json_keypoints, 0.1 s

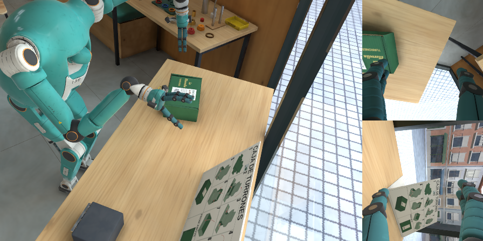R 671 -136 200, 99 -9 -14, 14 0 99, 126, tips 0 -75 146, 12 74 147, -12 74 147. L 507 363 194, 17 4 -99, -21 98 0, 126, tips 0 76 146, 12 -74 147, -12 -74 147. Base. Camera 847 -929 959, -16 69 -70, 94 32 10
{"right": {"points": [552.4, -125.3, 216.8, 660.2, -136.3, 127.4, 681.2, -135.7, 272.0], "thumb": [0.0, -75.2, 146.0], "index": [11.5, 73.9, 146.6], "middle": [-11.5, 73.9, 146.7]}, "left": {"points": [487.3, 358.5, 312.0, 492.2, 434.4, 193.9, 522.3, 291.4, 193.6], "thumb": [0.0, 75.6, 145.7], "index": [11.5, -73.7, 147.0], "middle": [-11.5, -74.4, 147.0]}, "base": [0.0, 0.0, 0.000]}

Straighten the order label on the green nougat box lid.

{"done": true}
